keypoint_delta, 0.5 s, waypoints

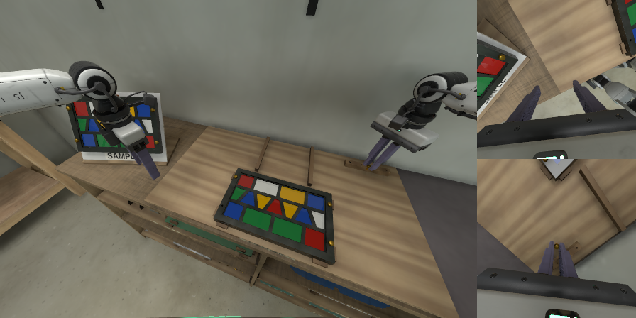R 454 404 366, 1 100 0, -34 0 94, 12. L -287 377 330, 0 100 0, 76 0 -65, 82. Base. Head 0 46. Camera 500, 0 72 70, 100 0 0

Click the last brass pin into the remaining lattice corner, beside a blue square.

R312501455493501509501501487 L500500500 B500500500
